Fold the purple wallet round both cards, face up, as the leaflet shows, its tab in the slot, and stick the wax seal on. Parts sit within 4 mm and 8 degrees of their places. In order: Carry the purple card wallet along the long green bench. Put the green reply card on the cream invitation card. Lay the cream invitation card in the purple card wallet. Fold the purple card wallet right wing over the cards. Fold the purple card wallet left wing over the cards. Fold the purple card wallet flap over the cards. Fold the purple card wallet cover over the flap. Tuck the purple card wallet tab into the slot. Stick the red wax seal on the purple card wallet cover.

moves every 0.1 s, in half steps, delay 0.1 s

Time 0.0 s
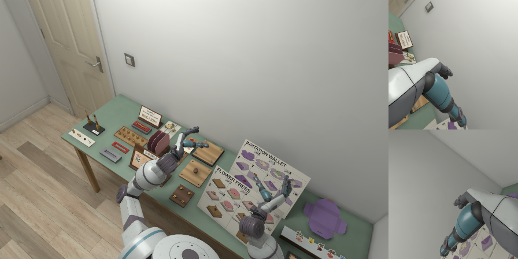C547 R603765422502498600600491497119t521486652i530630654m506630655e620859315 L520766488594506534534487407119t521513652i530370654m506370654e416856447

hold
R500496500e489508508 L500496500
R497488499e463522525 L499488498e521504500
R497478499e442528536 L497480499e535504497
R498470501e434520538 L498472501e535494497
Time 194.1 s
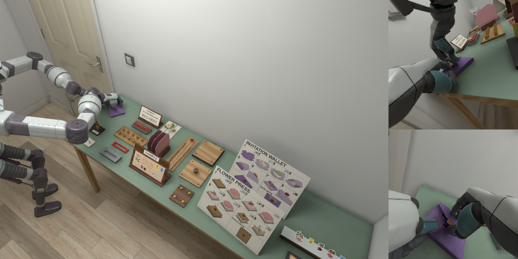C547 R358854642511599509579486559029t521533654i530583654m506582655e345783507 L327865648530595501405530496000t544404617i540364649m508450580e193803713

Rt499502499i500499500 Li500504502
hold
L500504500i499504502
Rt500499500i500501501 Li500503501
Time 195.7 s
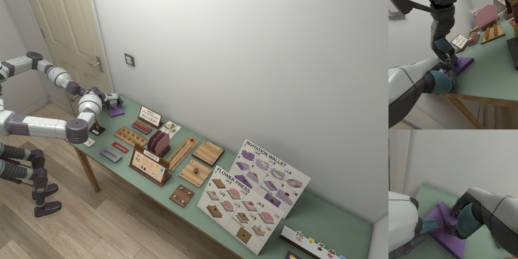C547 R358854641507600506580490560027t522534653i530582655m506582655e345782508 L327865648530595500405530495000t545404617i540364650m508450580e193803713

R504502502497500505500e502488505
Re501490503
R500500500499500502500 Li499501501
Ri500501501
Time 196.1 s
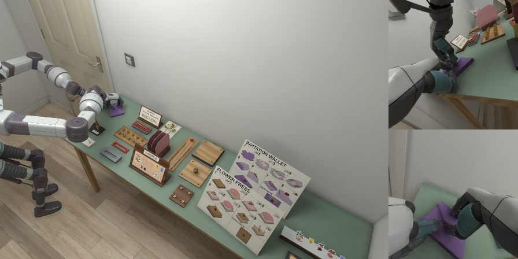C547 R358854642504600505580494560027t522534653i530581654m506582654e346780509 L327865648530595500405530495000t544404617i540364650m508450580e193803713

hold
Li500501500
hold
hold
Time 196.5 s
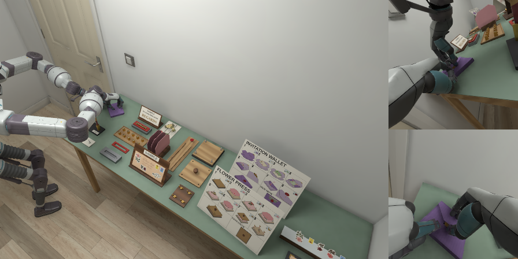C547 R358854642503600505580495560027t522534653i530582655m506582655e346780509 L327865648530595500405530496000t544404617i539364650m508450580e193803713

R502502501501500498500
R502502501502500496500 Li501502500
R502502501503500495500
hold
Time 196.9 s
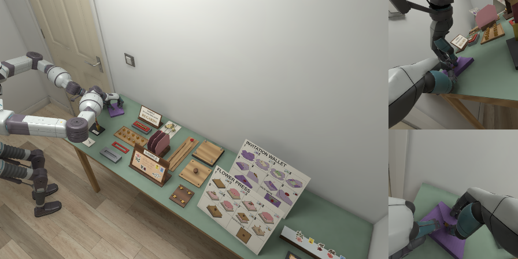C547 R358854642505600505580493560027t522534653i530582655m506582655e345781508 L327865648530595500405530496000t545404617i540364649m508450580e193803713

R502502501500500496500 Li500502501
R504502502500500496500 Li500503501
R502502501t499501500
Li500502501
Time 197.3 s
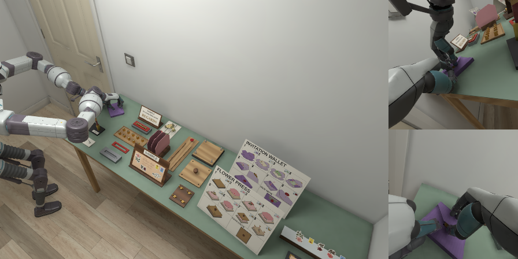C547 R359854642508599506579490560028t522533653i530582655m506582655e345781508 L327865648530595500405530495000t544404617i540364649m508450580e193803713

Li500503502
hold
Li500502501
hold
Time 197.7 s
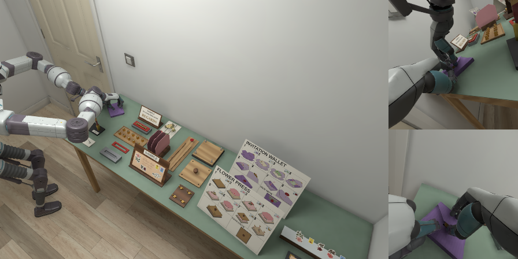C547 R359854642508599506580490560028t522534653i530582655m506582655e345781508 L327865648530595500405530495000t545404617i540364650m508450580e193803713

hold
R502504501499500502500
R504504502499500506500
R504504502498500508500t499502500
R504504502497498505500
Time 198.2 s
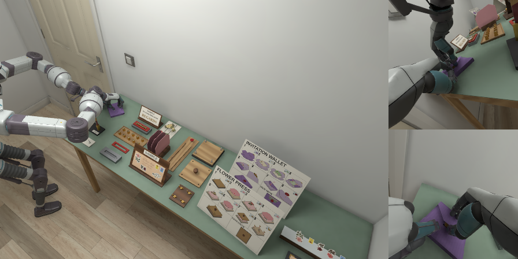C547 R359854642505600506580493560028t521534653i530582655m506582655e345781509 L327865648530595500405530495000t545404617i540364650m508450580e193803713

hold
R502502501499500502500
hold
Li499502501
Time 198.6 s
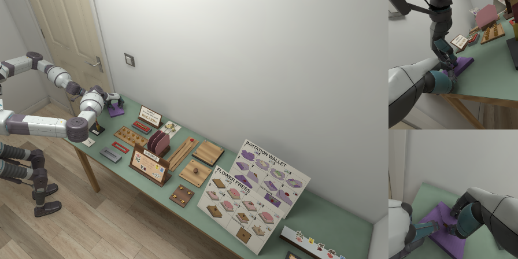C547 R359854642502600504580496560026t521535653i530582655m506582655e345781509 L327865648530595500405530495000t544404617i540364650m508450580e193803713

Rt500500499
Ri500500499
Rt500499500
R500500500497500505500
R500498500495500509500 Li500502500
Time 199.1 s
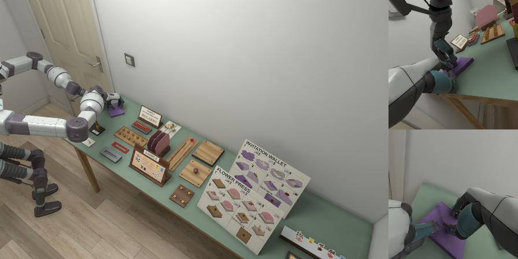C547 R359855642502600504580495560026t521535653i530582654m506582654e345781509 L327865648530595500405530496000t545404617i540364650m508450580e193803713

R498498499495500509500i500500501 L501504503
R496498498495500509500
L500502500i500502501
hold
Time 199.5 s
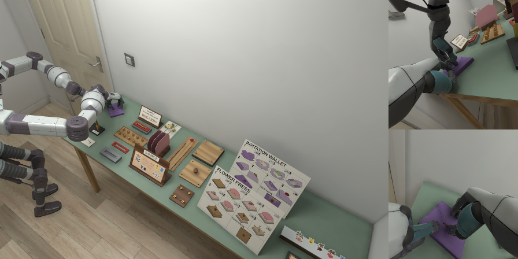C547 R358854642496600501580503560027t521534653i530582655m506582655e346780510 L327865648530595500405530496000t544404617i540364649m508450580e193803713

hold
R500500500498500504500 Li500503501
R498502499496500507500
R495502497496500507500e501492503
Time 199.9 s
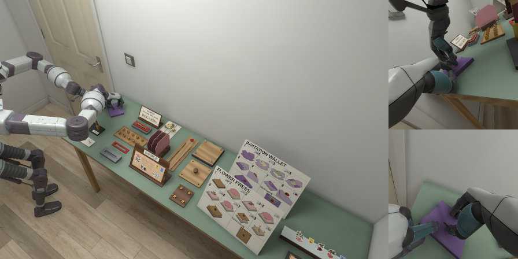C547 R358854642494600500580505560027t521534653i530582655m506582655e346780510 L327865648530595500405530496000t544404617i540364649m508450580e193803713

R491502495497500505500e501492498
R489502494498500504500e501496498
R489502494
R493502496499500502500
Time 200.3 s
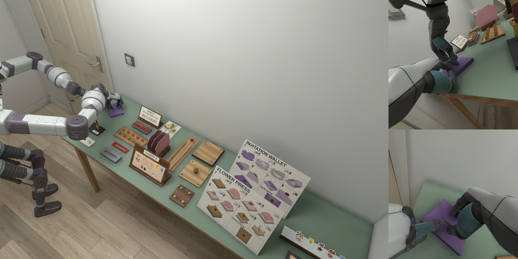C547 R356854641490600498579509560027t521534653i530582655m506582655e346778511 L327865648530595500405530496000t544404617i540364649m508450580e193803713

Ri500500499
hold
hold
hold
R500494500i500500501 L499496502500500500500
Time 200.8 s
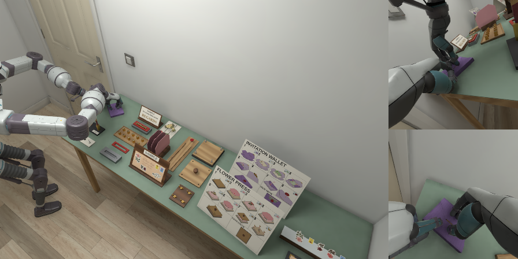C547 R355854640490599498579509560027t521534653i530582654m506582654e346778510 L327865648530595500405530495000t545404617i540364649m508450580e193803713

R498484499 L499486502
R499468497501498498500 L497468501500498500500i500502501
R499452493503494495500 L495450502i500499500
R497432489504492493500e504462475 L492432503502496501500i500498499
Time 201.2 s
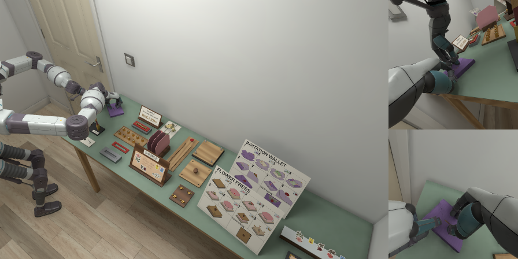C547 R355851640490600498579509561027t521534653i530582655m506582655e346777509 L327862649531595500405531495000t544404617i540366650m508450580e192802713

R494416486504490493500e503452472 L491416504503494499500e501458512
R495406484503488490500e501452467 L489402503503494499500e500452513
R494402481503486490500e501452464 L487396504502492501500i500499500e500452513
R494400481506486489500e499452463 L486396506501492503500e503454511
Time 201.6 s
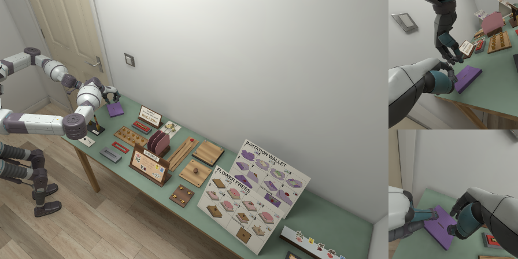C547 R355833637497600500574502567027t521534653i530582655m506582655e347768503 L325844650531595503405532492000t544404617i540364649m508450580e191794716

R494400481506488489500e497452462 L486394506502492501500e501452512
R494406477504486488500e496456460 L486394506502492501500e504452509
R492412469504486488500e493462453 L483396507504492502500e505452507
R488426453504486488500e489470438 L476406512504492502500e494454508
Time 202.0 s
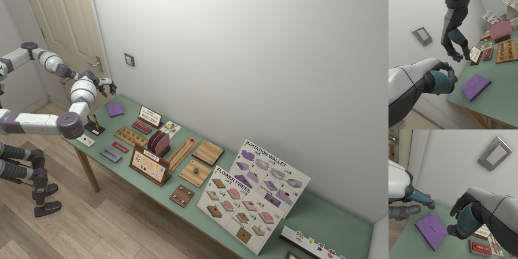C547 R354812633506600504567493574027t521534653i530582655m506582655e346758495 L322821651531595506406531486000t544404617i540364650m508450580e191784718

R486438441506484488500e484478422 L465416515502490501500e480456508
R481458425506482488500e478490407 L449430523502490501500
R480466413505482487500 L436442532504488500500
R478478407505482487500 L423458539504488502500
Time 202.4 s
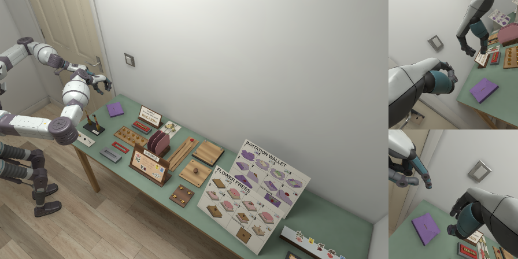C547 R351798620515598510556483581027t521534653i530582655m506582655e343753478 L314802655530595509407531480000t545404617i540364650m508450580e186774720

R478482407505482487500 L417468542504488502500
R481486420506484489500 L425474540504488502500
R484490435505488491500 L438480533502490501500
R490496454501492494500e471500444 L458488523502492501500
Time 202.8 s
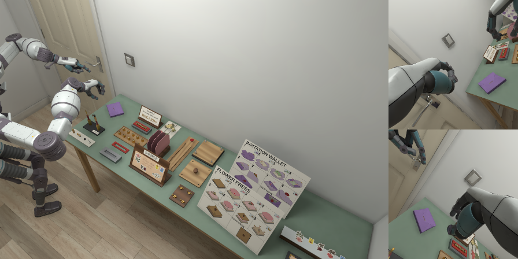C547 R347793601524595517543474586027t521534653i530582655m506582655e334755454 L297794663529595515409532473000t545404617i540364650m508450580e168769720

R495498470499494497500e479494462 L474496516
R500500487500498500500 L488498510
hold
hold
